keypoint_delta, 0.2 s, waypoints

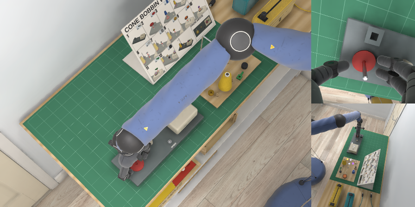R -161 1476 447, 4 100 1, 51 -3 86, 57, tips 0 -41 165, 15 39 168, -15 39 168. Base. Camera 2366, -5 90 43, 100 6 0

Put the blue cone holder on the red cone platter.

R520463501491499507482503492t500505494i500496493m500496492 B500500500
